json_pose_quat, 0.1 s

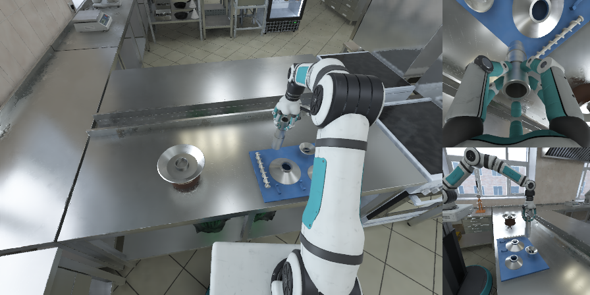R 701 -78 1084, 0 0 -100, 0 100 0, 33, tips 0 -25 146, 24 -8 147, 14 20 146, -14 19 146, -24 -7 147. Base. Camera 20 189 1744, 63 2 -78, 3 -100 0
{"arm": {"position": [0.701, -0.078, 1.084], "rotation": [0.001, 0.000, 1.000, -0.001], "gripper": 0.033, "thumb": [0.000, -0.025, 0.146], "index": [0.024, -0.008, 0.147], "middle": [0.014, 0.020, 0.146], "ring": [-0.014, 0.019, 0.146], "little": [-0.024, -0.007, 0.147]}, "base": [0.000, 0.000, 0.000]}

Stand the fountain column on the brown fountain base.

{"arm": {"position": [0.701, -0.078, 1.085], "gripper": 0.018, "thumb": [0.000, -0.011, 0.139], "index": [0.002, 0.001, 0.135], "middle": [0.002, 0.002, 0.135], "ring": [-0.001, 0.002, 0.134], "little": [-0.002, -0.002, 0.135]}}
